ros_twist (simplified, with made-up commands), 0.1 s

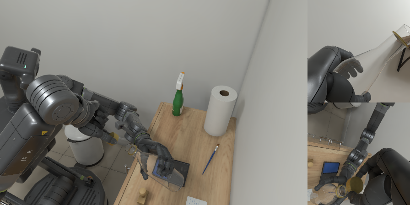R 511 -98 1195, 60 20 -77, -70 60 -39, 16, tips 15 25 124, 15 67 125, 7 45 62, -10 42 56, -22 41 51. L 628 -80 1048, 30 -95 -12, -76 -16 -63, 39, tips 15 -18 123, 21 -73 124, 4 -72 124, -13 -75 121, -28 -82 109. Camera 744 -426 1666, -23 71 -67, 95 31 0

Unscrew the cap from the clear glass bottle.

right_twist: {linear: {x: 0.000, y: 0.000, z: 0.000}, angular: {x: 0.00, y: 0.00, z: 0.00}}
right_gripper: {position: 0.001}
right_thumb: {thumb_x: 0.000, thumb_y: 0.000, thumb_z: 0.000}
right_index: {index_x: 0.000, index_y: 0.000, index_z: 0.000}
right_middle: {middle_x: 0.000, middle_y: 0.000, middle_z: 0.000}
right_ring: {ring_x: 0.000, ring_y: 0.000, ring_z: 0.000}
right_little: {little_x: 0.000, little_y: 0.000, little_z: 0.000}
left_twist: {linear: {x: 0.051, y: 0.053, z: -0.096}, angular: {x: -0.27, y: 0.74, z: 0.03}}
left_gripper: {position: 0.024}
left_thumb: {thumb_x: 0.000, thumb_y: 0.000, thumb_z: 0.000}
left_index: {index_x: 0.000, index_y: 0.000, index_z: 0.000}
left_middle: {middle_x: 0.000, middle_y: 0.000, middle_z: 0.000}
left_ring: {ring_x: 0.000, ring_y: 0.000, ring_z: 0.000}
left_little: {little_x: 0.000, little_y: 0.000, little_z: 0.000}
